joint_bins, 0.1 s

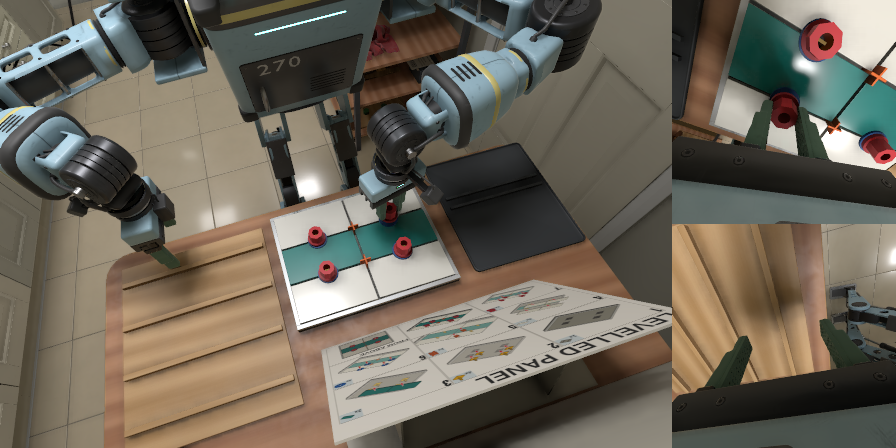R joints 116 74 -88 125 91 -91 -40, 400 -346 106, 2 1 -100, -100 0 -2, 81. L joints 118 25 -100 107 90 -81 -86, 446 69 60, 0 0 -100, 22 -98 1, 28. Torso joints 420. Base. Camera 811 -108 701, -50 9 -86, 30 95 -7

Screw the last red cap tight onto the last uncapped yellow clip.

128 128 128 128 128 128 128 189 130 128 126 128 129 130 82 0 128 128 128 128
